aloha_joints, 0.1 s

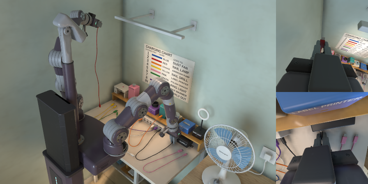R joints 11 52 -4 113 23 6 -34, 496 -266 24, 24 0 -97, -1 -100 0, 9. L joints 28 -18 -5 87 12 53 -19, 377 318 675, 87 28 -42, 26 -96 -11, 15. Torso joints 661. Base. Camera -642 -956 1154, 64 58 -51, 69 -73 4
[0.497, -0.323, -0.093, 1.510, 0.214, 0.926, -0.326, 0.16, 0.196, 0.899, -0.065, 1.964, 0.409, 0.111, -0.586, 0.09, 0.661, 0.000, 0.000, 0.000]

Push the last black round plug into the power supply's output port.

[0.496, -0.323, -0.093, 1.509, 0.213, 0.926, -0.325, 0.00, 0.208, 0.876, -0.036, 1.963, 0.493, 0.097, -0.681, 0.00, 0.661, 0.000, 0.000, 0.000]
